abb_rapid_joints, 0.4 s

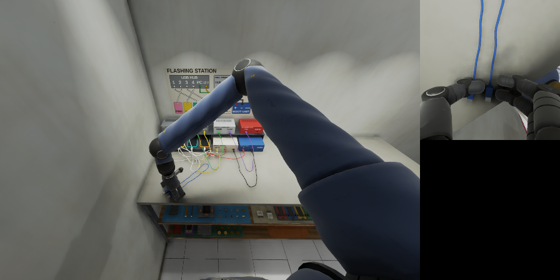R joints 99 2 -124 109 -55 -4 -25, 587 126 9, 3 2 -100, -79 -62 -4, 20, tips 0 -21 158, 15 22 159, -15 21 160. Torso joints 755. Base. Camera 142 -15 760, 75 -12 -65, -15 -99 0
MoveAbsJ [99.3,2.4,-123.8,109.2,-54.9,-3.7,-24.6], vmax, fine, tool0;
g_MoveTo 20.0;
Set_thumb [0.0,-21.0,158.0];
Set_index [15.2,21.8,159.4];
Set_middle [-15.2,21.4,159.6];
Set_torso [755.2];
Set_base [0.0,0.0,0.0];

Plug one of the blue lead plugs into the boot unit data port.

MoveAbsJ [98.8,1.9,-123.9,108.2,-55.6,-2.1,-24.7], vmax, fine, tool0;
g_MoveTo 12.9;
Set_thumb [0.0,-17.2,155.9];
Set_index [15.2,17.0,158.3];
Set_middle [-15.2,16.6,158.6];
